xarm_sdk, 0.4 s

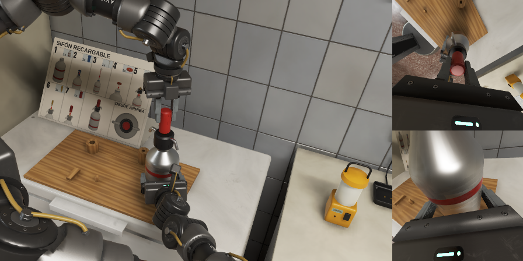R 562 -24 76, 56 77 -31, 81 -59 0, 96. L 562 -24 291, 0 0 -100, 89 -46 0, 30. Base. Camera -7 -607 842, 62 52 -58, 69 -72 10
right.set_servo_cartesian([561.8, -24.4, 76.2, -179.8, -72.0, 53.9])
right.set_gripper_position(741)
left.set_servo_cartesian([561.8, -24.4, 291.0, 180.0, 0.3, 62.5])
left.set_gripper_position(232)
base.move(0.0, 0.0, 0.0)

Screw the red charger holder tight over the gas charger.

right.set_servo_cartesian([562.1, -24.4, 76.1, -179.6, -72.0, 53.7])
right.set_gripper_position(665)
left.set_servo_cartesian([562.0, -24.6, 290.9, 180.1, -0.1, 10.2])
left.set_gripper_position(156)
base.move(0.1, 0.0, 0.0)
